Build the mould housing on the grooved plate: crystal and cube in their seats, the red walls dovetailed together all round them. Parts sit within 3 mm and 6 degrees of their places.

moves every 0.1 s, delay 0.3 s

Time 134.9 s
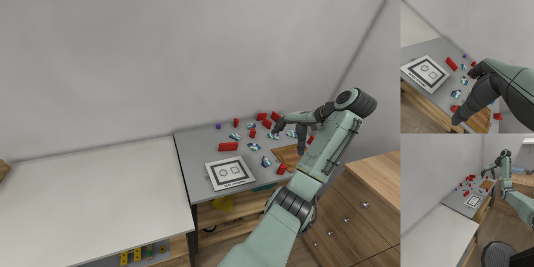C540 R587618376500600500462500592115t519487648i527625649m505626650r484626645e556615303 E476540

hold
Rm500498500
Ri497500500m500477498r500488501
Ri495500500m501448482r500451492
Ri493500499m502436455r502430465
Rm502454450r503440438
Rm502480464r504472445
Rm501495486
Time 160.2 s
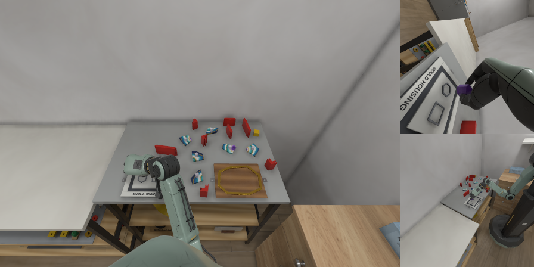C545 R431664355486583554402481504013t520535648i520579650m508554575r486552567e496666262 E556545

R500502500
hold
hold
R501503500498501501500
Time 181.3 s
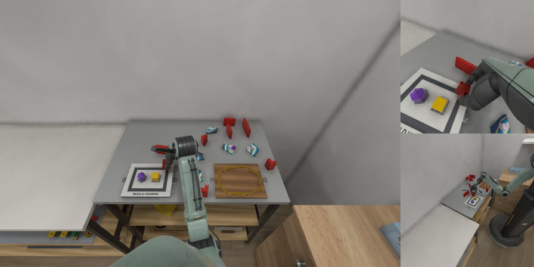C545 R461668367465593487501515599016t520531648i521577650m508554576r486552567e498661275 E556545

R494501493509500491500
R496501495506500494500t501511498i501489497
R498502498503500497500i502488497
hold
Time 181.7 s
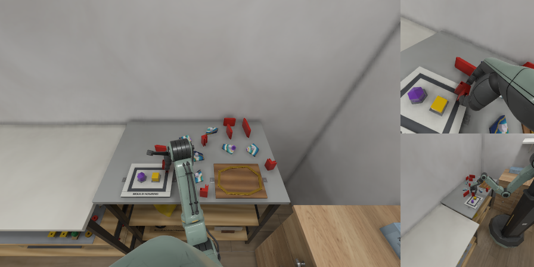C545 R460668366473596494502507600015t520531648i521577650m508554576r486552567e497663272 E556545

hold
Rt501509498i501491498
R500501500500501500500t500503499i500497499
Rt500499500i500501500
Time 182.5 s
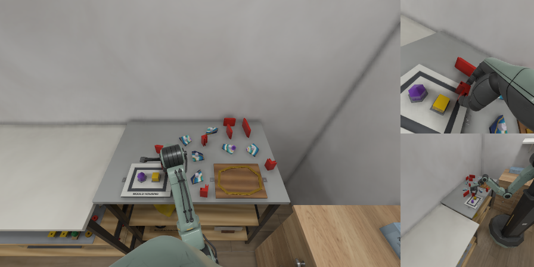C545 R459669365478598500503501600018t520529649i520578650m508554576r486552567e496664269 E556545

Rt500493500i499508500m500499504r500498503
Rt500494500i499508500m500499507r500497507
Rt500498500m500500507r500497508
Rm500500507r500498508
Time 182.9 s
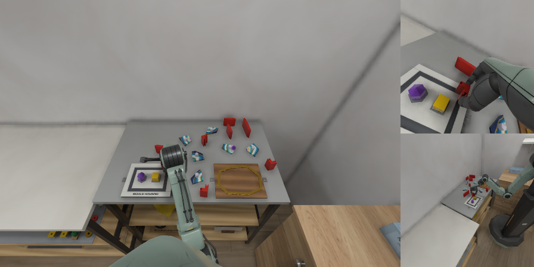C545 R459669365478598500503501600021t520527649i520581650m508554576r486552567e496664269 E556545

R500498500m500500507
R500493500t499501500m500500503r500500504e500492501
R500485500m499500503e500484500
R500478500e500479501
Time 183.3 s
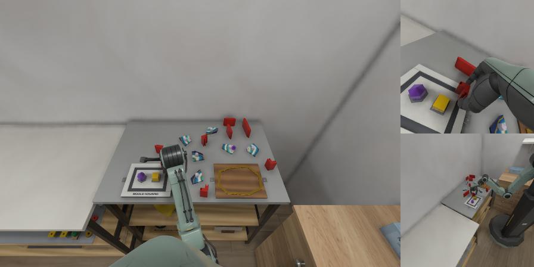C545 R459669365478598500503501600028t520523649i519588650m508553584r486548576e496664269 E556545

R500477500e500479502
R500479500m500500501e500480501
R500486500e501482498
R500494500
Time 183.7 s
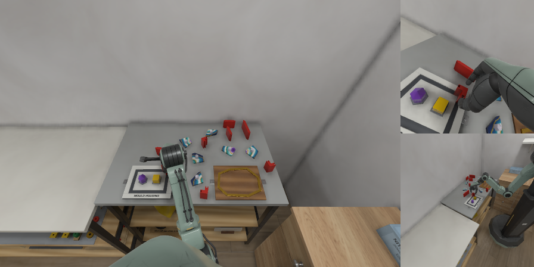C545 R459668365478598500503501600027t519524649i520588650m508553589r486548580e496664269 E556545

hold
hold
hold
hold
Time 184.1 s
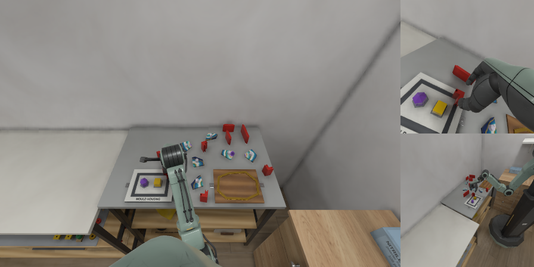C545 R459669366478598500503501600027t519524649i520588650m508552589r486548580e496664269 E556545

R510499493500501499500
R520499486500501497500
R529500480500502496500
R535500477499503495500
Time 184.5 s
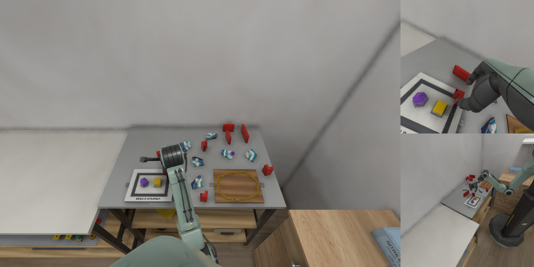C545 R459669365478598500503501600027t519524649i520588650m508552589r486548580e496664269 E556545

R538500475499504495500
R539500475499504494500
R540500475499503494500
R539500475499503494500
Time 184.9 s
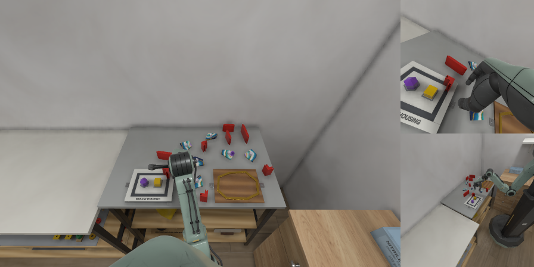C545 R473668356484599500507501600027t519524649i520588650m508552589r486548580e499666262 E556545

R539501475499504494500
R538502476499504494500
R533504479500503495500
R526506483500502496500
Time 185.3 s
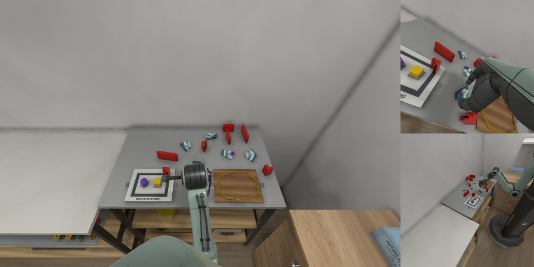C545 R490668345492600500513501599027t519524649i520588650m508552589r486548580e504669252 E556545

R517508489499501497500
R509509494499501498500
R503506498
hold
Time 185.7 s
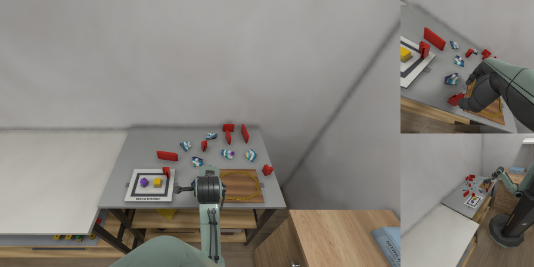C545 R503671336498600500517500599027t519524649i520588650m508552589r486548580e506670241 E556545

hold
hold
R501512500
R501524500500500499500t500502500i500497500
R500524500t500505500i500494500
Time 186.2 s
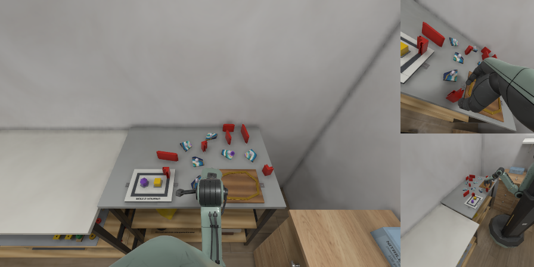C545 R505673335500600500518500598027t519524649i520588650m508552589r486548580e506670238 E556545

R500517500t500505500
R500510500t500505500i500494500
R500505500500501500500t500504500i501494500
Rt500504500i501493500
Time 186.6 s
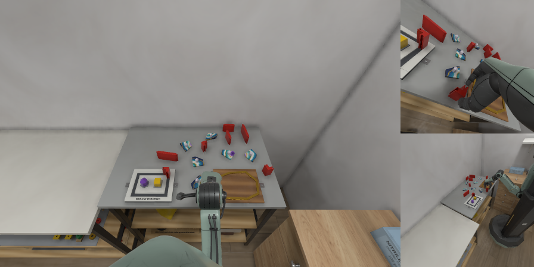C545 R505680335500600499518501598024t519526649i520586650m508552589r486548580e506670233 E556545

Rt500501500i500498500
Rt500504499i500495498m500500499r500500499
Rt501508498i501491497m500500496r500500497
Rt501512497i502488497r500500496
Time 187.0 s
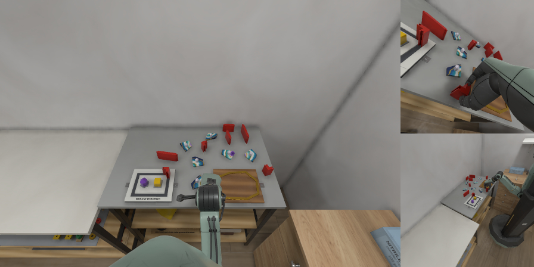C545 R505683335500600500519500598016t519530649i521580651m508552589r486548580e506670231 E556545

R500497500m500500496
R499487500m500500496r500500497
R496475500501499501500m500500496r500500497
R485469501501498501500m500500496r500500497
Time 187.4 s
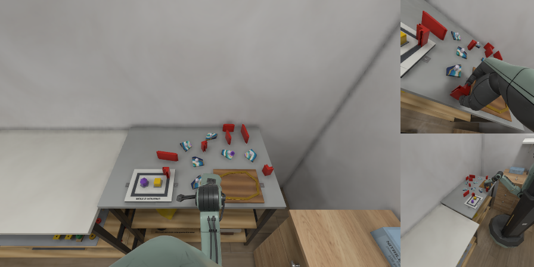C545 R505683335500600500519500598015t520531648i521578650m508553586r486548576e506670231 E556545

R473467502502497502500m500500496r500501497
R462475504503496503500m500500496r500501497
R455485504504495504500
R451493504504495504500m500501497r500501497
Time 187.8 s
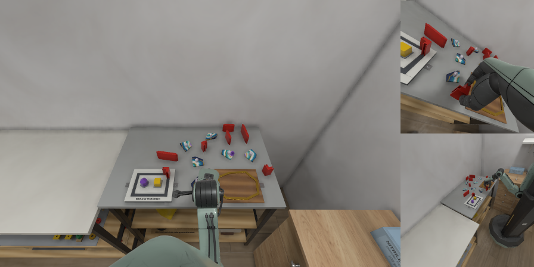C545 R500672336499600502517499599015t520532648i521578650m508553581r486549573e506670237 E556545

R450499504505495505500
R450505505505495505500
R453510504504495505500r500502499
R462517503503496504500
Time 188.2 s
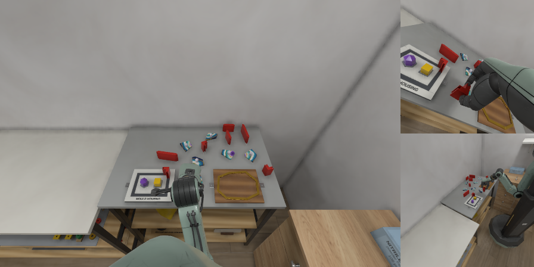C545 R480666338494600507510493599015t520532648i521578650m508553577r486550569e504670243 E556545

R473523502503497503500
R486522501
R496518500
R501510501
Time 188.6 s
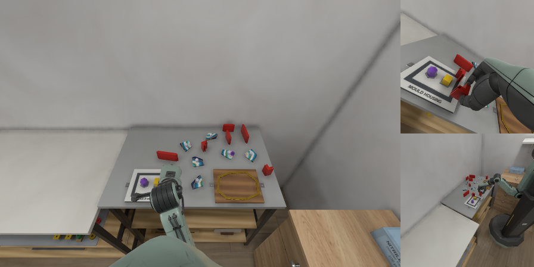C545 R461672340489599512504488599015t520532648i521578650m508554576r486552568e503670241 E556545

hold
hold
hold
R501503499501499502500
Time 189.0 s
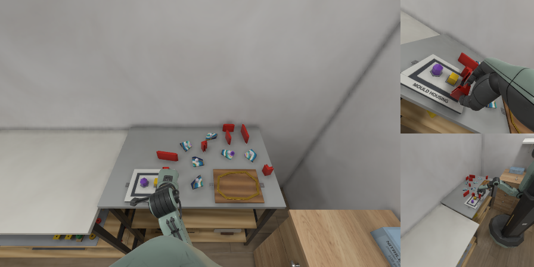C545 R459678341487598514503487599015t520532648i521578650m508554576r486552568e505670238 E556545

R501505499501498502500
R501505499
R501504500
R503503500500500501500
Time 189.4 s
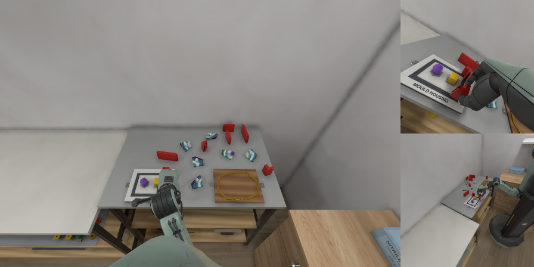C545 R459679340486598514503486599015t520532648i521578650m508554576r486552568e506670236 E556545

R504501499
R503500497
R501500498499500499500
R496500502494500494500
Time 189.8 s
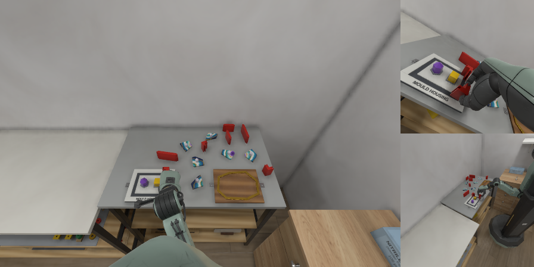C545 R460680340485598514502486599015t520532648i521578650m508554576r486552568e507670235 E556545

R493501506490500489500
R493502506490500490500
R495502504493500494500
R498501501
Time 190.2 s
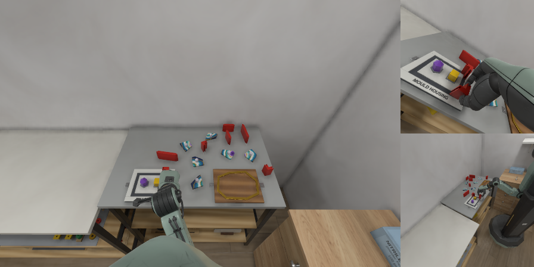C545 R460680341490599509501491600015t520532648i521579650m508554576r486552568e505670237 E556545

hold
hold
hold
Rt502508499i501491498
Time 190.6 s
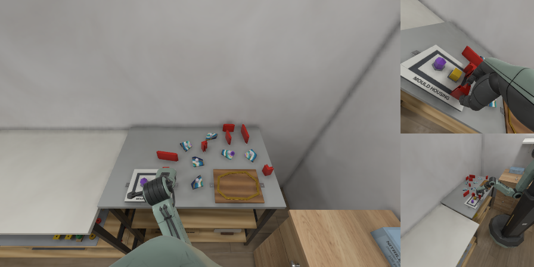C545 R458681341498600500501500600015t520532648i521579650m508554576r486552568e500669247 E556545

Rt500503499i500497499
Rt500499500i500501500
hold
Rt500499500
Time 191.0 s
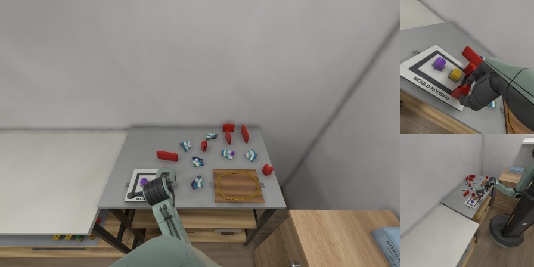C545 R458681341498600501501500600016t520532648i521579650m508554576r486552568e500669247 E556545

R500498500t500499500i500501500
R500488500t500497500i500503500
R501477500t500493500i499508499m500499504r500498503
R508475502t500494500m500499508r500497507
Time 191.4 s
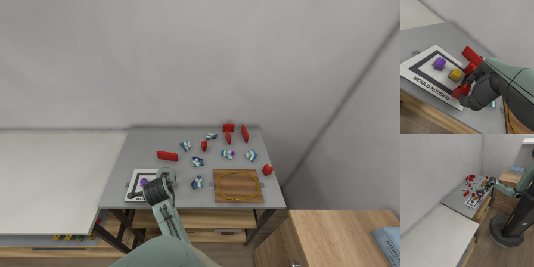C545 R458681341498600500501500600018t520530648i521581650m508554576r486552568e500669247 E556545

R517480504499500501500t500497500i499504500m500498509r500497508
R531486508499499502500m500500507r500499507
R544490510500497503500m500500505r500499505
R549495511500497504500
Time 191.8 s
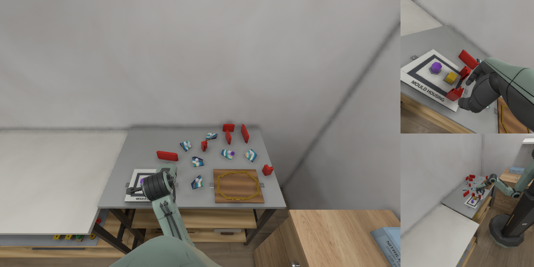C545 R461672342497600501501499600027t520524648i520588650m508552582r486549573e498668250 E556545

R549498511499498504500m500500503r500500502
R548500511499498503500
R547500512500497503500
R549500512500497504500
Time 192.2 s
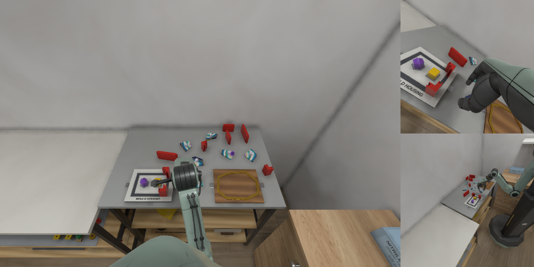C545 R479669346492600500497500600027t520524648i520588650m508552588r486548579e502668252 E556545

R552500512499498504500
R553500512499498503500
R552500512500497503500
R552500512500497504500
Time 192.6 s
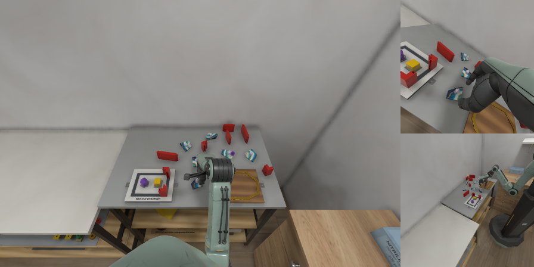C545 R501669350485599498493501600027t520524648i520588650m508552589r486549580e508668255 E556545

R552500512499498504500
R553500513499498503500
R553500513499497503500
R552500512499497504500
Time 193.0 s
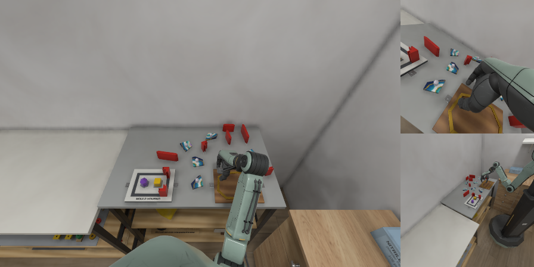C545 R524669355479598497488501599027t520524648i520588650m508552589r486549580e517666263 E556545

R552500512500498504500
R553500512500498503500
R553500512500497503500
R552500513500497503500
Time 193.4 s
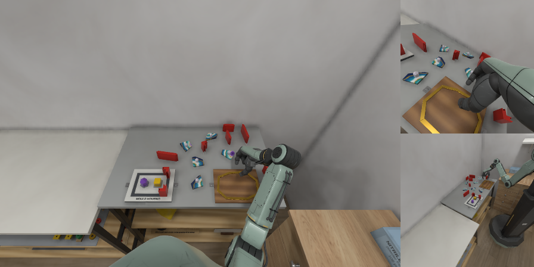C545 R547669360473596494484501599027t520524648i520588650m508552589r486549580e530660272 E556545

R550501512500498503500
R547502511500498503500
R542504509500498503500
R532506507
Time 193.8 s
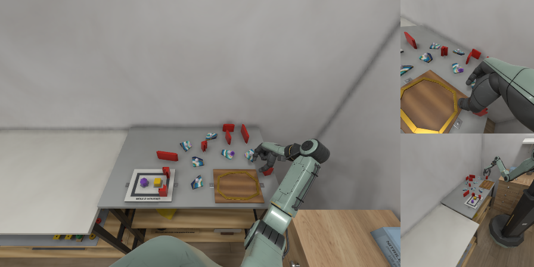C545 R570669365467594492479501598027t520524648i520588650m508552589r486549580e545651280 E556545

R519509505500500500500
R509508502
hold
R500501500
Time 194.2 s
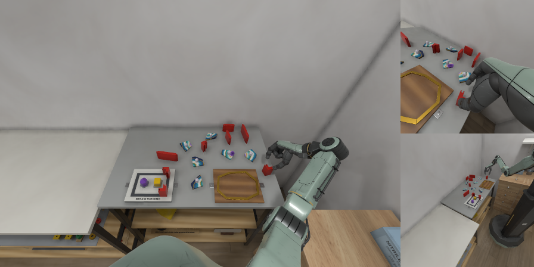C545 R586671369463593491477500597027t520524648i520588650m508552589r486549580e558639286 E556545

R499501500500500500500
hold
hold
R494512499
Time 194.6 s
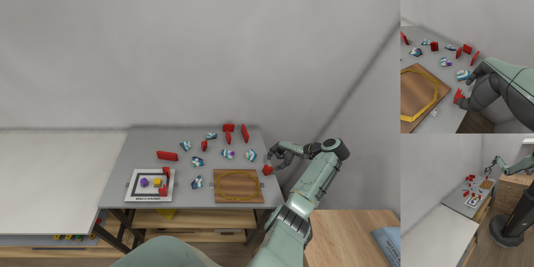C545 R588673369464593491477500597027t520524648i520588650m508552589r486549580e560638287 E556545

R490524498t500501500i500498500
R489524498t500504500i500494500
R492517499
R496510499t500504500i501494500
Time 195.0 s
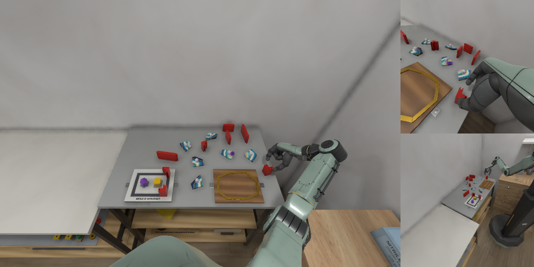C545 R586676369463593491476500597027t520524648i520588650m508552589r486549580e559639286 E556545

R499504499t500503500i501494500
Rt500503500i501494500
Rt499503500i500494500
R500500500t500501500i500498499
